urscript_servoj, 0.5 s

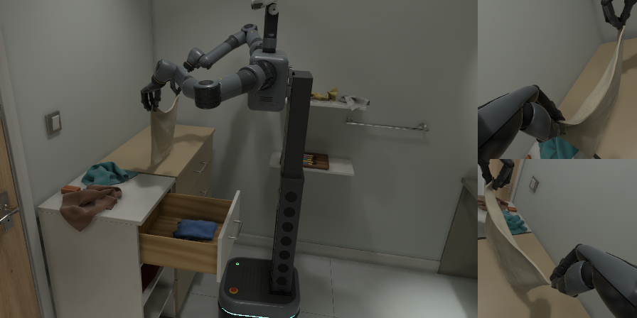R joints 112 96 -124 134 63 -35 52, 531 -228 1274, 0 1 -100, 94 34 1, 0, tips 17 46 123, 24 54 125, 6 49 125, -13 47 121. L joints 53 68 -51 124 61 -63 39, 563 119 1273, 0 0 -100, -87 50 0, 0, tips 16 -36 125, 24 -51 125, 6 -50 125, -13 -47 121. Torso joints 917. Base. Camera 37 1776 1735, 6 -92 -38, -99 -9 5
servoj([1.9492, 1.6802, -2.1630, 2.3326, 1.1076, -0.6138, 0.9133]) # right
rq_move(255) # right
set_thumb([0.017, 0.046, 0.123]) # right
set_index([0.024, 0.054, 0.125]) # right
set_middle([0.006, 0.049, 0.125]) # right
set_ring([-0.013, 0.047, 0.121]) # right
servoj([0.9187, 1.1933, -0.8950, 2.1682, 1.0594, -1.1054, 0.6857]) # left
rq_move(255) # left
set_thumb([0.016, -0.036, 0.125]) # left
set_index([0.024, -0.051, 0.125]) # left
set_middle([0.006, -0.050, 0.125]) # left
set_ring([-0.013, -0.047, 0.121]) # left
set_torso([0.917])
set_base([0.000, 0.000, 0.0000])

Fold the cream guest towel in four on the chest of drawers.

servoj([1.9607, 1.7276, -2.1642, 2.3539, 1.1400, -0.6369, 0.8690]) # right
set_thumb([0.019, 0.063, 0.115]) # right
set_index([0.023, 0.041, 0.120]) # right
set_middle([0.006, 0.042, 0.121]) # right
set_ring([-0.012, 0.047, 0.120]) # right
servoj([0.9282, 1.1916, -0.8932, 2.1929, 1.0568, -1.1402, 0.7258]) # left
set_thumb([0.020, -0.061, 0.115]) # left
set_index([0.023, -0.037, 0.119]) # left
set_middle([0.006, -0.042, 0.121]) # left
set_ring([-0.013, -0.048, 0.121]) # left
set_base([0.000, 0.000, 0.0004])
